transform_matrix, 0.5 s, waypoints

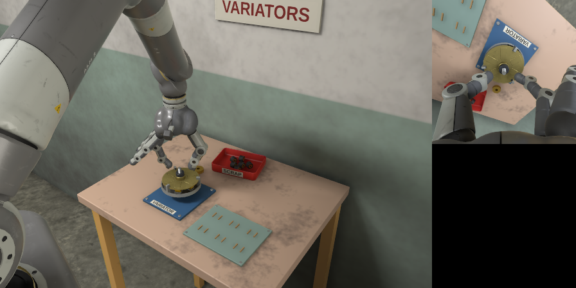R 546 396 110, 0 1 -100, -69 73 1, 45, tips 0 -35 176, 30 124 158, 0 33 178, -30 125 157. Camera 127 -366 665, 50 70 -50, 80 -59 -3
matrix: -0.725 -0.688 -0.001 0.546 -0.688 0.725 0.014 0.396 -0.009 0.011 -1.000 0.110; gripper: 0.045; thumb: 0.000 -0.035 0.176; index: 0.030 0.124 0.158; middle: 0.000 0.033 0.178; ring: -0.030 0.125 0.157

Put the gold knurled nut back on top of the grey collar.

matrix: -0.979 -0.203 -0.003 0.628 -0.203 0.979 0.003 0.447 0.002 0.004 -1.000 0.078; gripper: 0.046; thumb: 0.000 -0.036 0.175; index: 0.030 0.125 0.157
